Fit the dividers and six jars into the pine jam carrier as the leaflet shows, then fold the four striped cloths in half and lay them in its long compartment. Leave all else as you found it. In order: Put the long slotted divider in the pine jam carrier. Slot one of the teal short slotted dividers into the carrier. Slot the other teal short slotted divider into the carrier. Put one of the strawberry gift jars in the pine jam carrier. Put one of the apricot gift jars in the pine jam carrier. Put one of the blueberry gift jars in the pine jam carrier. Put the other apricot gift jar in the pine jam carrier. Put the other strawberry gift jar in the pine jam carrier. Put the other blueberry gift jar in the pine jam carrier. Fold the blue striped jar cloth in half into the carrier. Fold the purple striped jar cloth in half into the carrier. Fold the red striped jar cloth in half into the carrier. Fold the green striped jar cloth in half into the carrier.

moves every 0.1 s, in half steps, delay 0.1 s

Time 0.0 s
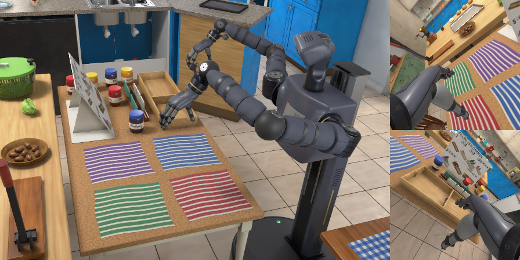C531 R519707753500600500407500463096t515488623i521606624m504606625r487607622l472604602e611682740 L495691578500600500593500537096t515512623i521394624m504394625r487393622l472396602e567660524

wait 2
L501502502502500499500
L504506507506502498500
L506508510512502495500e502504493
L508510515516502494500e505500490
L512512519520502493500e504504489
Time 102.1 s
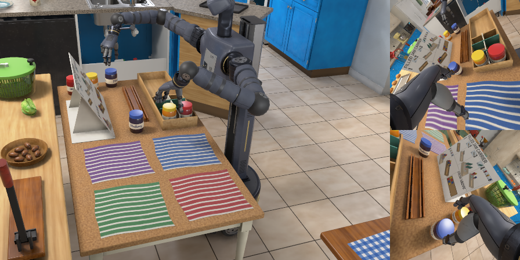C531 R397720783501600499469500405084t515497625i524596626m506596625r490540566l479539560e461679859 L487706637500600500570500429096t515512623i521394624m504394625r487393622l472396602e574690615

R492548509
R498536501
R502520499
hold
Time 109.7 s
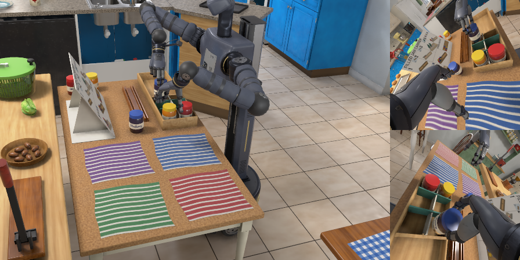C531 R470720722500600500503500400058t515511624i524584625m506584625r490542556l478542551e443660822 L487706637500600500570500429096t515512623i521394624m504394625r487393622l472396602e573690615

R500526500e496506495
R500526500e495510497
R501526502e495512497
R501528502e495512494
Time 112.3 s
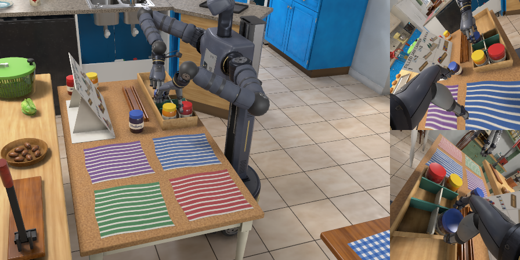C531 R470734722500600500503500400075t515502624i524591625m506591625r490540565l479539559e440666819 L487706637500600500570500429096t515512623i521394624m504394625r487393622l472396602e573690615

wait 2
R501490502
R501478502
R500460500
R496444501
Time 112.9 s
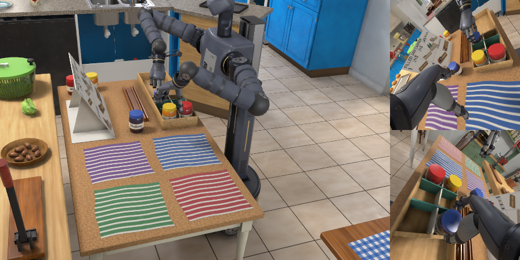C531 R470732723500600500503500400074t515502624i524591625m506591625r490540566l479539560e441665820 L487706637500600500570500429096t515512623i521394624m504394625r487393622l472396602e573690615

R482438510500504500500
R463444522500506500500t500499500i500501500m500501500e520484544
R437466537500510500500e520502559
R415488548500512500500t500498500i500502500m500502500e518522566
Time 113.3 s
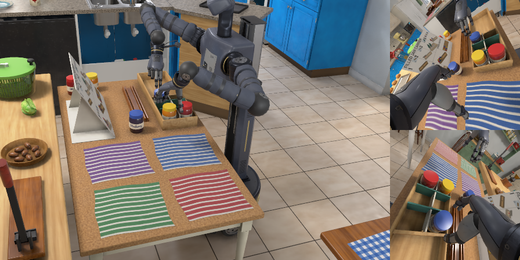C531 R466720725500600500500500400074t515502624i524591625m506592625r490540566l479539560e444661826 L487706637500600500570500429096t515512623i521394624m504394625r487393622l472396602e573690615

R406500553500514500500t500498500e519530564
R406502553500514500500t500497500i500503500m500503500e520530557
R407502552500514500500m500502500e519528549
R407500552500514500500t500498500i500503500m500503500e517524538
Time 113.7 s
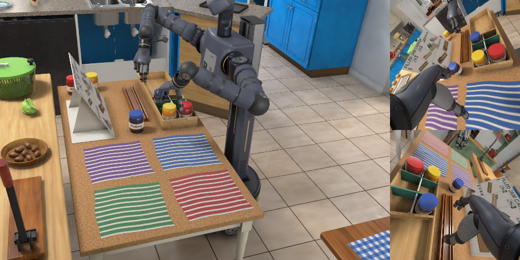C531 R447719735500600500490500400079t515500624i524594625m506594625r490540566l479539560e448666839 L487706637500600500570500429096t515512623i521394624m504394625r487393622l472396602e574690615

R407500552501516502500e515518529
R407500552501516502500i500501500m500501500e513516523
R406498553500514500500e511516522
R407498552500514500500e508514515
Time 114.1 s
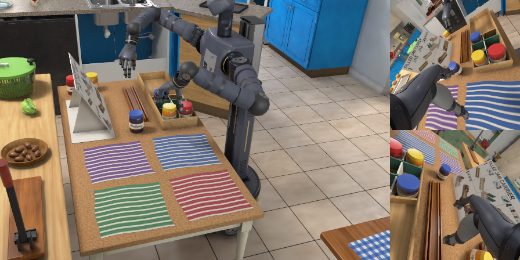C531 R427719747500600500479500402084t515498624i524597625m506596625r490540566l479539560e452671847 L487706637500600500570500429096t515512623i521394624m504394625r487393622l472396602e574690615

R407500552501514502500e504508507
R406500551501514502500
R405500546500516500500
R402500540500516500500
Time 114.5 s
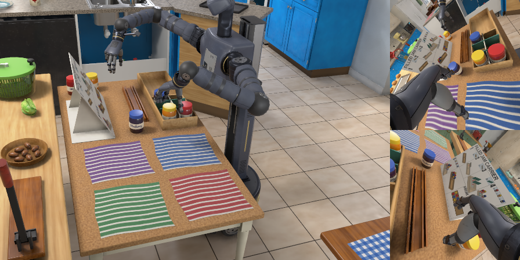C531 R406719758500600500469500405084t515498624i524597625m506596625r490540566l479539560e453673849 L487706637500600500570500429096t515512623i521394624m504394625r487393622l472396602e573690615

R398500529501516502500
R398502520501516502500
R403506514500516500500e472498453
R413514513501514502500e475498453
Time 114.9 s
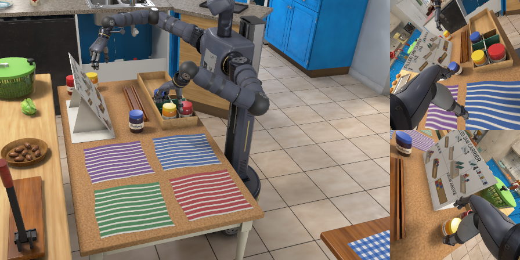C531 R385719765501600500458500409084t515498624i524597625m506596625r490540566l479539560e449674843 L487706637500600500570500429096t515512623i521394624m504394625r487393622l472396602e573690615

R446534508500508503500
R479548503
R496542501
R500526500
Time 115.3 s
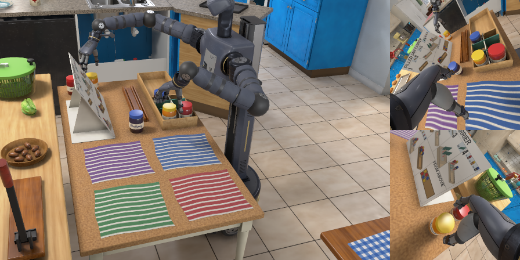C531 R372726767501600500453500412084t515498624i524597625m506596625r490540566l479539560e444677837 L487706637500600500570500429096t515512623i521394624m504394625r487393622l472396602e573690615

R502512499
hold
hold
R501500502
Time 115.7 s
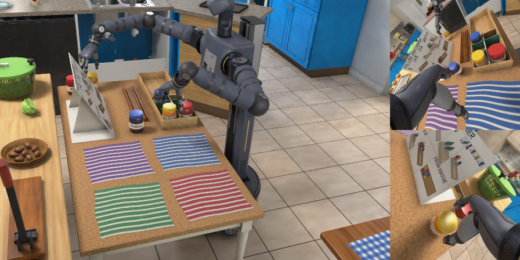C531 R372729767500600500452500412084t515498624i524597625m506596625r490540566l479539560e444678837 L487706637500600500570500429096t515512623i521394624m504394625r487393622l472396602e573690615

Rt500503500i500497500m500497500
R500504500t500506501
R502508499t500502500
R502514499
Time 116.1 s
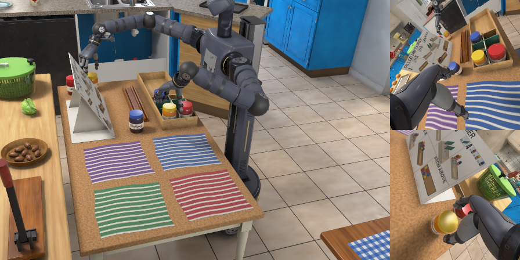C531 R372730767500600500452500412077t515501625i524594625m506594625r490540566l479539560e444678837 L487706637500600500570500429096t515512623i521394624m504394625r487393622l472396602e573690615

R500520500
R500524500
R500524500
R502518499
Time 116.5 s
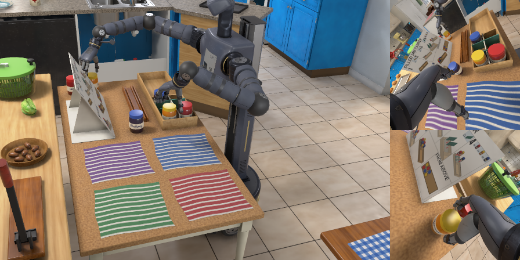C531 R372734767500600500452500412078t515500624i524594625m506594625r490540566l479539560e444680837 L487706637500600500570500429096t515512623i521394624m504394625r487393622l472396602e573690615

R500510500
R500504500
hold
hold
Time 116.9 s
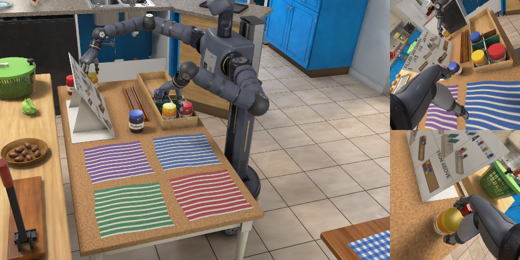C531 R372736767500600500452500412078t515500624i524594625m506594625r490540566l479539560e444681837 L487706637500600500570500429096t515512623i521394624m504394625r487393622l472396602e573690615

hold
Rt500509500i500491500m500491500
Rt500513500i500488500m500488500
Rt500512500i500488500m500488500
Rt500501500i500499500m500499500
Rt501509500i499497500m500497499r500501499l500500499
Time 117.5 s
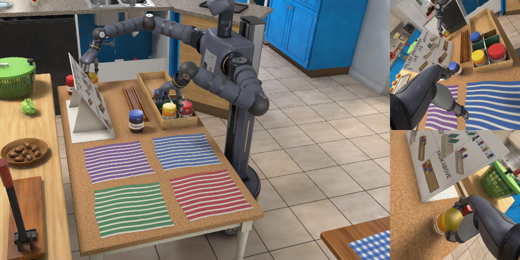C531 R372736766500600500452500412061t515508624i524584625m506585626r490540566l479539560e444681837 L487706637500600500570500429096t515512623i521394624m504394625r487393622l472396602e573690615

Rt501519499i499493500m500493499r500500497l500500497
Rt501523497i499489499m500489498l501500497
Rr500500497
Rt501523497i499486499m500486498r500500497l501501497
Rt501522497
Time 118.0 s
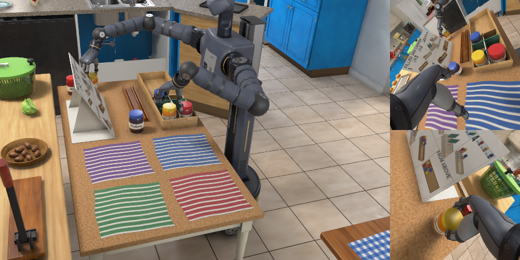C531 R372736766500600500452500412058t515511624i524585625m507585625r491540563l479539557e444681837 L487706637500600500570500429096t515512623i521394624m504394625r487393622l472396602e573690615

Rr499500497l500500498
Rr499500497l500500498
hold
R501494502
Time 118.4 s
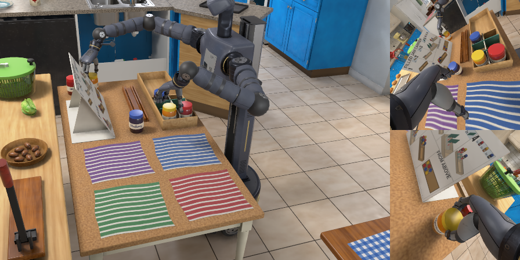C531 R372736766500600500452500412058t515511625i524584625m507584625r490540559l479540554e444681837 L487706637500600500570500429096t515512623i521394624m504394625r487393622l472396602e573690615

R501486502r500501498l500501499
R500470500
R500448500e500476497
R502424499t501524496m499488497r500502499l500501499e502464496
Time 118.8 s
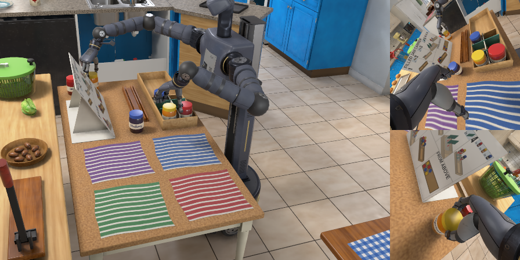C531 R372734767500600500452500412058t515510625i524583625m507584625r490541557l478541552e444680837 L487706637500600500570500429096t515512623i521394624m504394625r487393622l472396602e573690615

R502404499
R506400498
R516408497502498499500
R540432491502492499500
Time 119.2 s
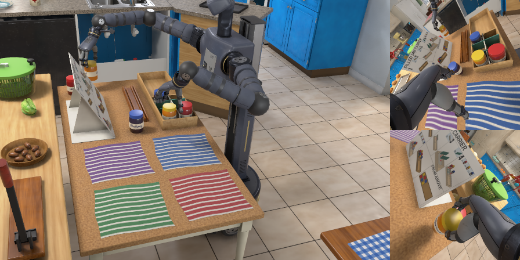C531 R373716767500600500452500412058t515510624i524583625m506584625r490542556l478542551e445673837 L487706637500600500570500429096t515512623i521394624m504394625r487393622l472396602e574689615

R571462483500486500500e521484530
R593486482500482500500e526492541
R602494480500480500500e526500541
R602496477499478498500e522502534
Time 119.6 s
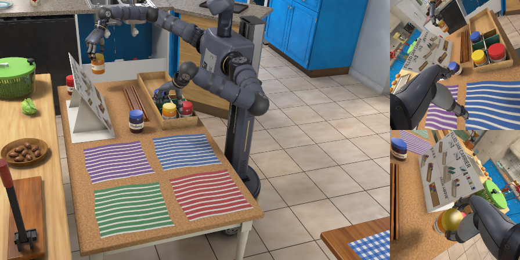C531 R386707764500600500461500408058t515510624i524583625m506584625r490542556l478542551e449670842 L487706637500600500570500429096t515512623i521394624m504394625r487393622l472396602e573690615

R599496474499476498500e518502527
R598496469500472500500e512500516
R599496467500470500500e506500510
R597496465499470498500e503498503
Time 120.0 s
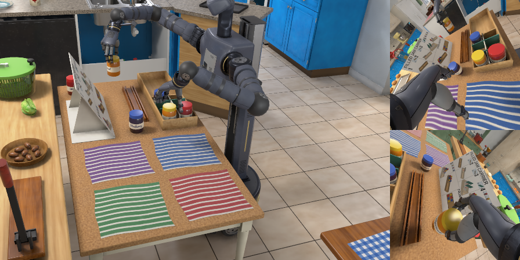C531 R407707758500600500478500403058t515510624i524583625m506584625r490542556l478542551e453670848 L487706637500600500570500429096t515512623i521394624m504394625r487393622l472396602e573690615

R597498465500468497500e500498500
R597498465502468499500e496494493
R597498465500468500500e495494491
R597496465499470498500e492492485
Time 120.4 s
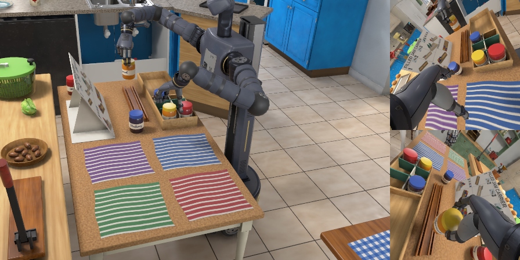C531 R428707751500600501501501400058t515510624i524583625m506584625r490542556l478542551e453669848 L487706637500600500570500429096t515512623i521394624m504394625r487393622l472396602e573690615

R597498465499470498500e490488480
R596496466500468500500
R596496466500468500500
R597498465499470498500
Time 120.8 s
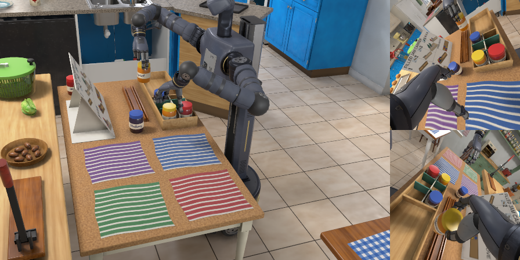C531 R449707743500600500524500403058t515510624i524583625m506584625r490542556l478542551e451667844 L487706637500600500570500429096t515512623i521394624m504394625r487393622l472396602e573690615

R597498465499470498500
R596498466499470498500e482478449
R596496466502468499500t500524496i499488499m500488498r500501500e481472442
R593500466500470500500e482474434
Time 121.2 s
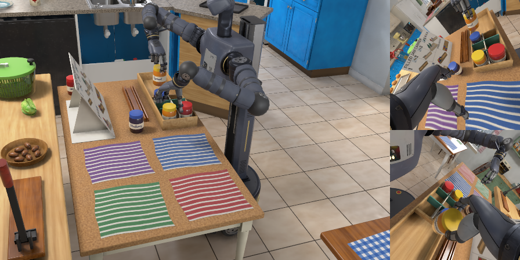C531 R470707736500600500545500411058t515510624i524583625m506584625r490542556l478542551e447663834 L487706637500600500570500429096t515512623i521394624m504394625r487393622l472396602e573690615

R589506467499472498500e483480432
R567520476499480498500e487492445
R533540489499490498500e489508470
R509544498e491518489
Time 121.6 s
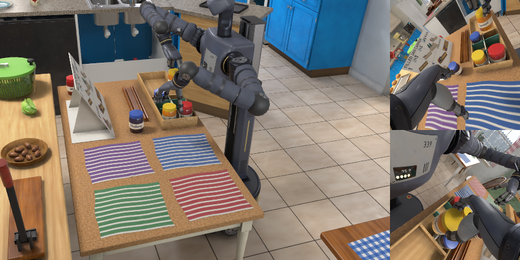C531 R488709729500600500562500422058t514510624i524583625m506584625r490543556l478542551e443659821 L487706636500600500570500429096t515512623i521394624m504394625r487393622l472396602e573690615

R498532501e496512495
R498516501500500500500
hold
hold
